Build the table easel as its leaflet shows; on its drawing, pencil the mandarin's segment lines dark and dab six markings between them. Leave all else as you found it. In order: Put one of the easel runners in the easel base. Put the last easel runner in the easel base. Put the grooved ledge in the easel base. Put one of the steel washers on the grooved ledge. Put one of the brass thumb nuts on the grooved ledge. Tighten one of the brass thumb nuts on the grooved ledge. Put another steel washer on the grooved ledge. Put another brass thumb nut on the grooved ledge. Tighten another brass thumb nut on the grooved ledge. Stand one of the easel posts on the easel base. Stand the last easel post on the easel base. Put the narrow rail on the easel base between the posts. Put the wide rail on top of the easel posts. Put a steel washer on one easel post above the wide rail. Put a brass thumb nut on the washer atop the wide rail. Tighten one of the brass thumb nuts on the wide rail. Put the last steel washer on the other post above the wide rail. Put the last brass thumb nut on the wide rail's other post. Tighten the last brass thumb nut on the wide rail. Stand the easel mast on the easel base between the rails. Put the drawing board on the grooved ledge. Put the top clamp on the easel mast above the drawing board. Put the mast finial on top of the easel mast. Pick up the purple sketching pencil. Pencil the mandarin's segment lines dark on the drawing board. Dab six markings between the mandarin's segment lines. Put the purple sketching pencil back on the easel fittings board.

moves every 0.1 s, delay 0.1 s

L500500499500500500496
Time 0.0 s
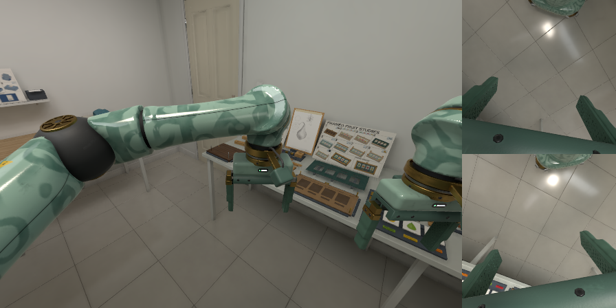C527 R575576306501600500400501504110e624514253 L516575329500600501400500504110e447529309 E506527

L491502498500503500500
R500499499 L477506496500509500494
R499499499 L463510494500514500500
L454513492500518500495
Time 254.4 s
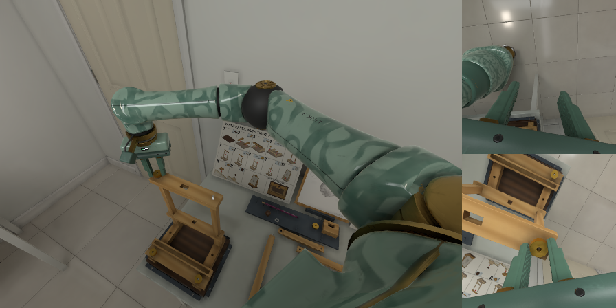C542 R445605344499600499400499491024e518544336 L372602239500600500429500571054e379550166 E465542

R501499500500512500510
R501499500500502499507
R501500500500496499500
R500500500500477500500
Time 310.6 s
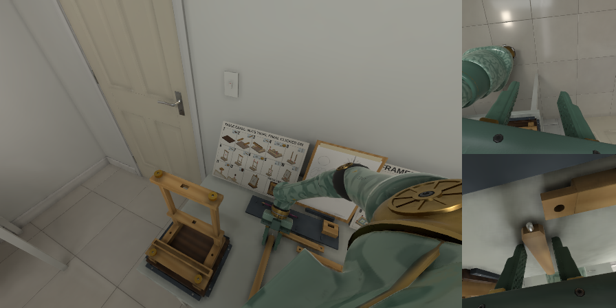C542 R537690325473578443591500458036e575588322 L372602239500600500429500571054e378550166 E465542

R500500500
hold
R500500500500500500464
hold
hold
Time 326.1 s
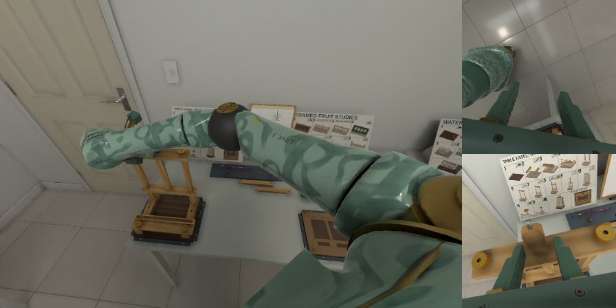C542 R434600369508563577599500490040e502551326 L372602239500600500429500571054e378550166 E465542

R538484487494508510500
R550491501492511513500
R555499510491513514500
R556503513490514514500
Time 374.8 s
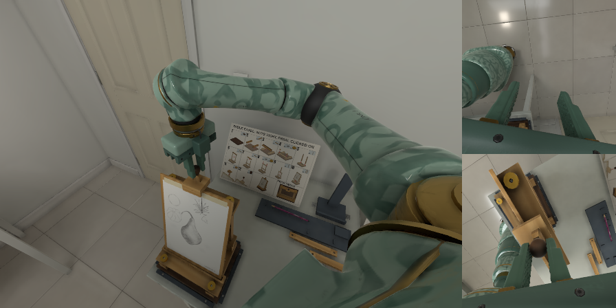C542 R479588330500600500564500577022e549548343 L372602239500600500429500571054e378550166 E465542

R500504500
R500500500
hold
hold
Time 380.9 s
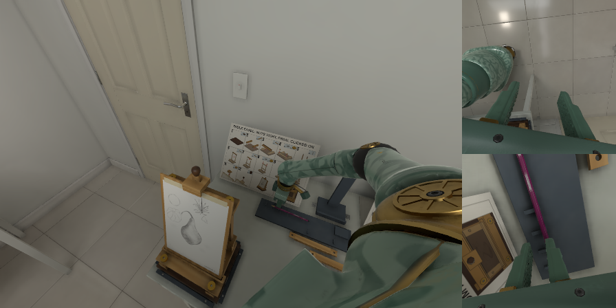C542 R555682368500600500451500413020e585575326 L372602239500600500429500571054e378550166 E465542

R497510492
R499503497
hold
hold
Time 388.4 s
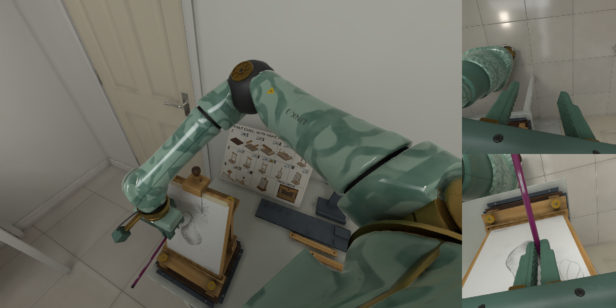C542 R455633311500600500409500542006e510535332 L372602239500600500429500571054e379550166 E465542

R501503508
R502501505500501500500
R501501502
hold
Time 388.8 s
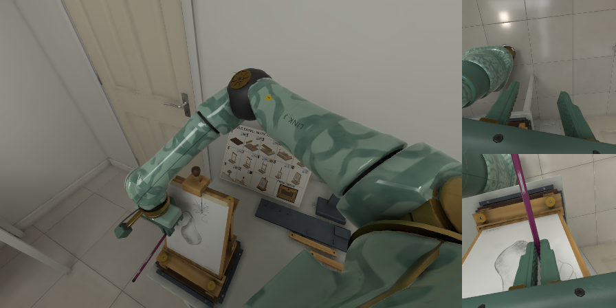C542 R454635314500600500410500543006e510538332 L372602239500600500429500571054e378550166 E465542

hold
R501499500
hold
hold
R500500501
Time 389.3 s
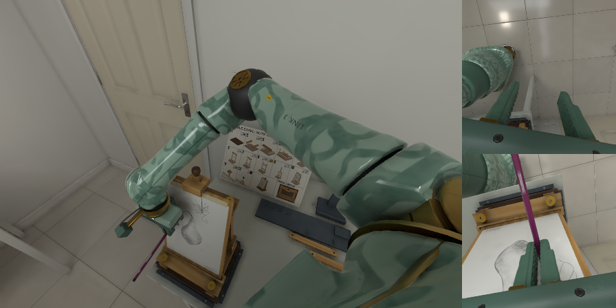C542 R454635314500600500410500543006e511538332 L372602239500600500429500571054e378550166 E465542

R501500501
R501500501
hold
hold
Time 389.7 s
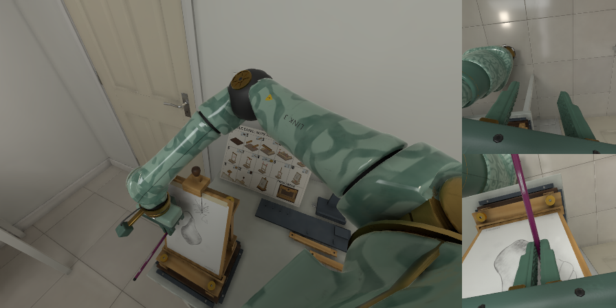C542 R455635315500600500410500543006e511538333 L372602239500600500429500571054e378550166 E465542

hold
R501500500
R501500501
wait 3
R501500501
R502500502
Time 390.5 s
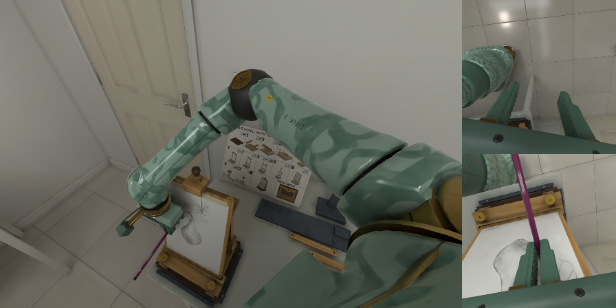C542 R455635315500600500410500543006e511538333 L372602239500600500429500571054e379550166 E465542

hold
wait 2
R500500501
R501500501
R501500501
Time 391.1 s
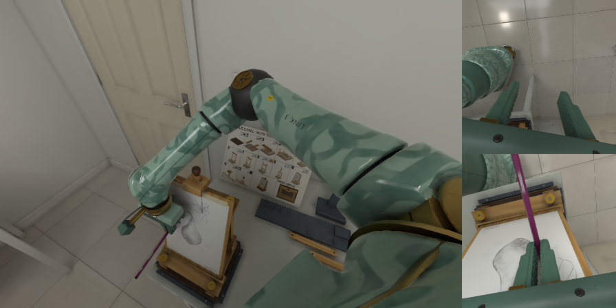C542 R455636316500600500410500543006e512538333 L372602239500600500429500571054e379550167 E465542

hold
hold
R500499499
R498498494
R497495488
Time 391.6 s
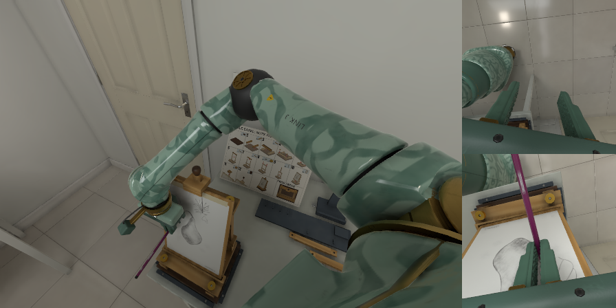C542 R455635316500600500410500543006e512538333 L372602239500600500429500571054e378550166 E465542

R503488484
R513481484
R521477486
R523478488
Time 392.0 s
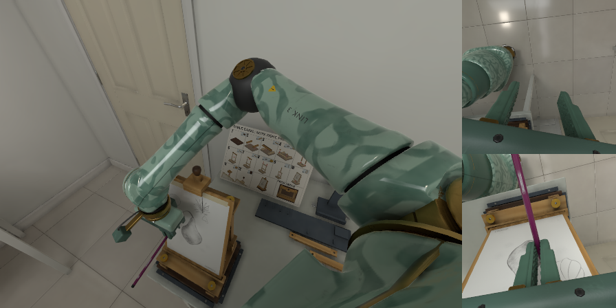C542 R458630309500600500410499543006e512534333 L372602239500600500429500571054e379550167 E465542

R516485492
R508493496
hold
hold
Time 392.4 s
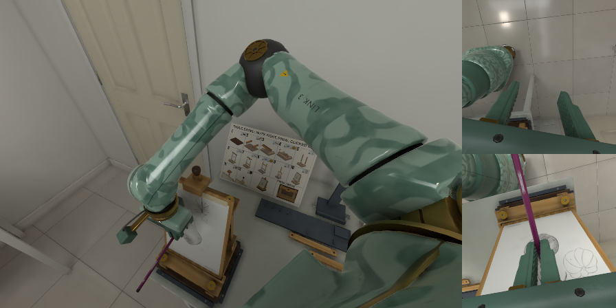C542 R464625307500600500410500543006e515527334 L372602239500600500429500571054e378550167 E465542

hold
hold
R492509504
R484518509
R480522511
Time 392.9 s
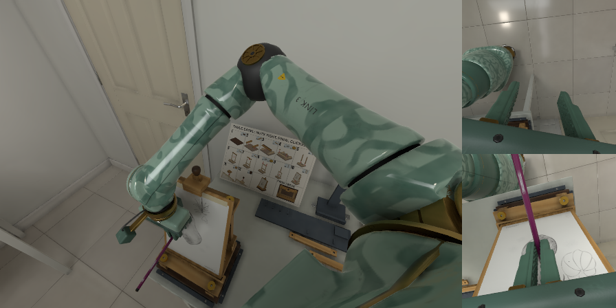C542 R461627308500600500410500543006e514528334 L372602239500600500429500571054e378550167 E465542

R480522511
R481522511
R483520511
R490513511
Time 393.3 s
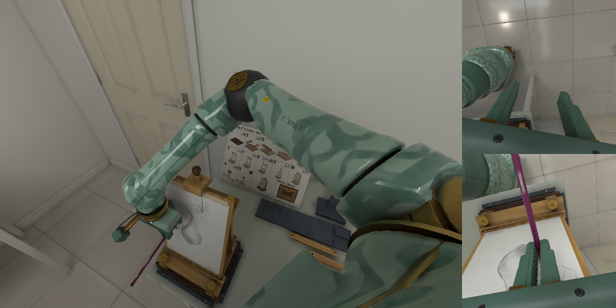C542 R453637312501600500410501543006e509538332 L372602239500600500429500571054e378550166 E465542

R497507509
R501503507
R503501506
R504498503
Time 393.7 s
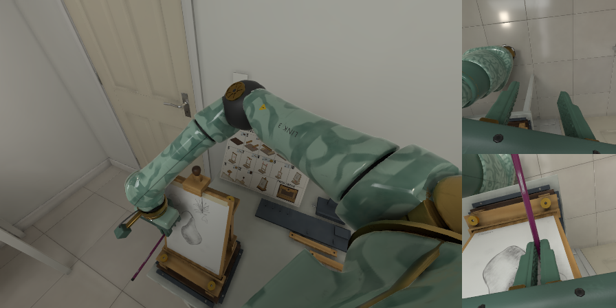C542 R452640316500600500410500543006e508542331 L372602239500600500429500571054e378550166 E465542

R504495501
R504493501
R504492501
R503492502
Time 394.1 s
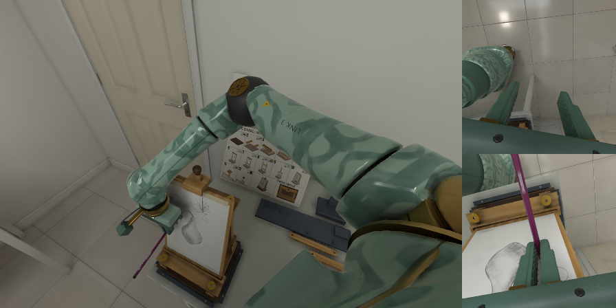C542 R453638317500600500410500543006e510541332 L372602239500600500429500571054e379550166 E465542

R502492502
R501492502
R500492502
R500492502
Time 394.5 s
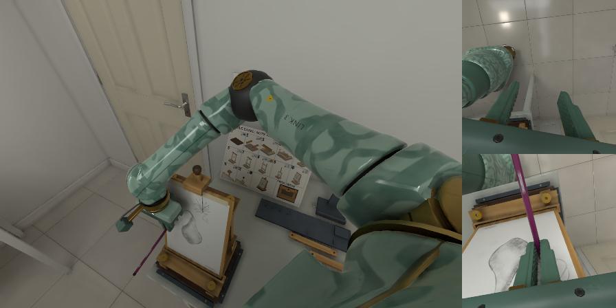C542 R453634317500600500410500543006e511539333 L372602239500600500429500571054e379550166 E465542

R500493503
R499493503
R498493503
R499495502
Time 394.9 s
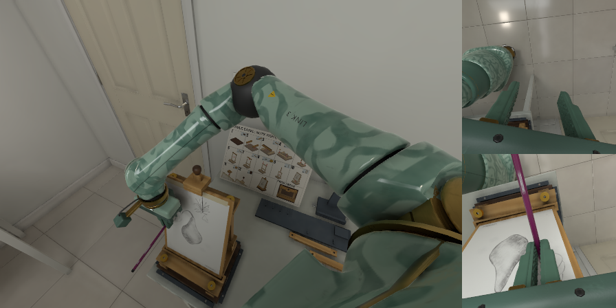C542 R453631319500600500410500543006e512537333 L372602239500600500429500571054e379550167 E465542

R500498500
R499499496
R497499493
R497507492
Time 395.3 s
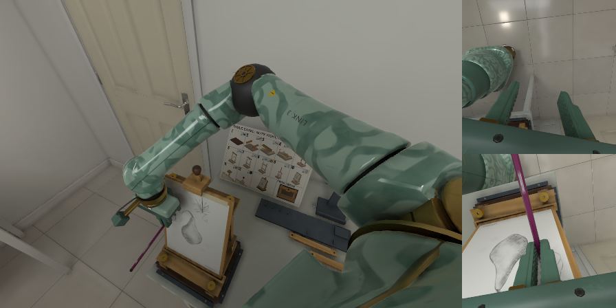C542 R452631318500600500410500543006e512536333 L372602239500600500429500571054e378550166 E465542

R498516494
R498521495
R499520496
R501513500
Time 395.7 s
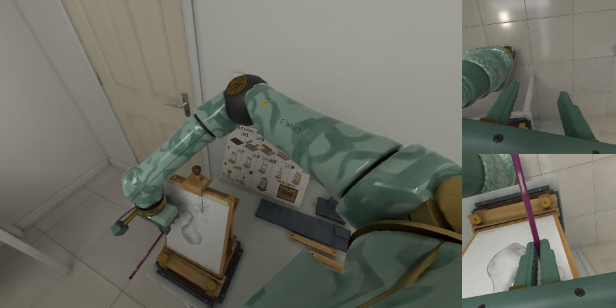C542 R451637316500600500410500543006e509540331 L372602239500600500429500571054e379550166 E465542

R502505503
R502501504
R502500502
R503498501
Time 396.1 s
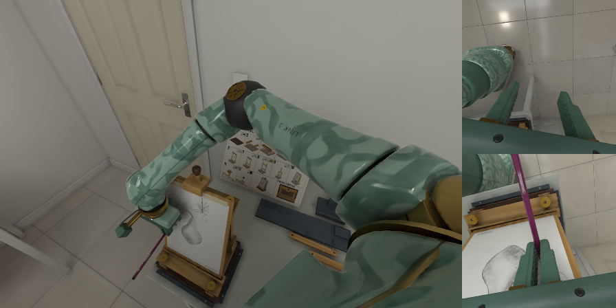C542 R452640316500600500410500543006e509543331 L372602239500600500429500571054e378550166 E465542

R504495501
R504492501
R504492501
R503492501
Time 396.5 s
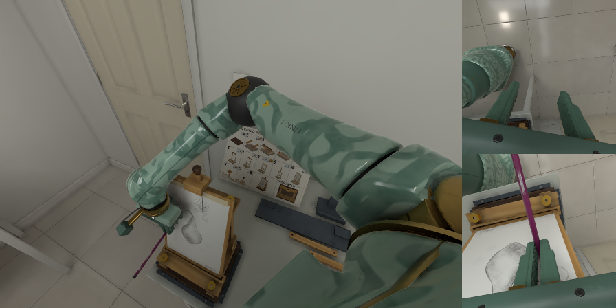C542 R453638317500600500410500543006e510541332 L372602239500600500429500571054e378550166 E465542

R502492502
R501492502
R500492503
R500492503
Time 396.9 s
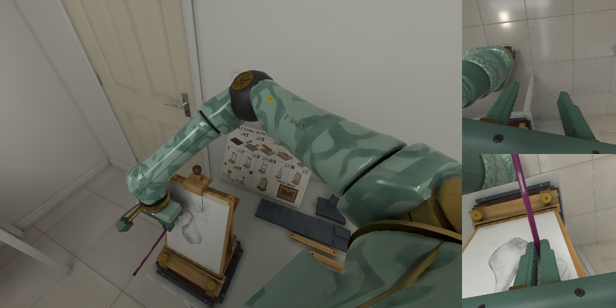C542 R454634317500600500410500543006e511539333 L372602239500600500429500571054e379550166 E465542

R500493503
R499493503
R498493503
R499495502
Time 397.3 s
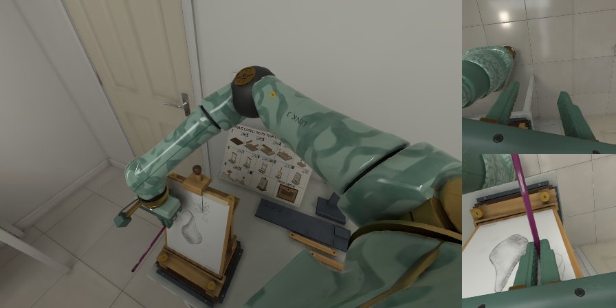C542 R453631319500600500410500543006e512537333 L372602239500600500429500571054e379550167 E465542

hold
hold
hold
R500497493
R501494486
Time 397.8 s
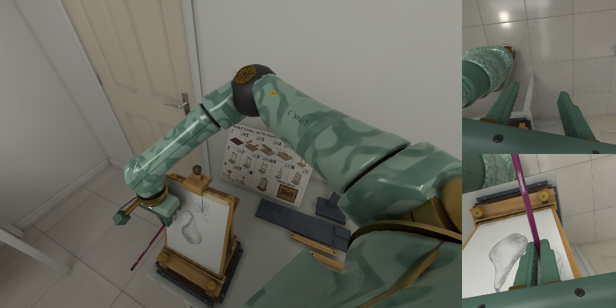C542 R453631319500600500410500543006e512536333 L372602239500600500429500571054e379550166 E465542

R510491481
R520489479
R525489480
R524490482
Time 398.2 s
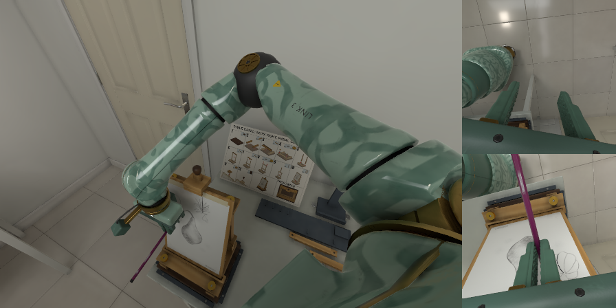C542 R458627311499600500410499543006e513532333 L372602239500600500429500571054e379550167 E465542

R515493488
R507497494
R502499498
hold
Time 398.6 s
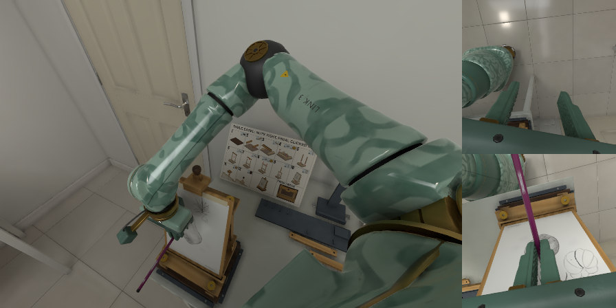C542 R464625307500600500410500543006e516527334 L372602239500600500429500571054e379550167 E465542

hold
hold
R494509504
R489518508
R486523510
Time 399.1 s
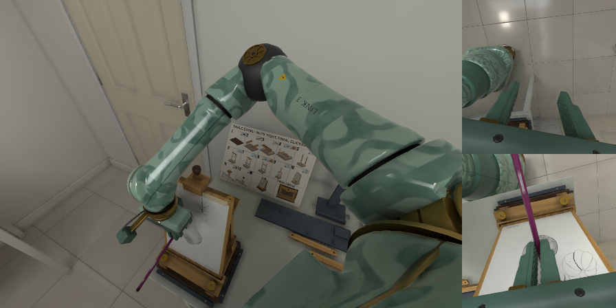C542 R462627308500600500410500543006e515529334 L372602239500600500429500571054e378550167 E465542

R486522510
R488520509
R491517509
R496511508
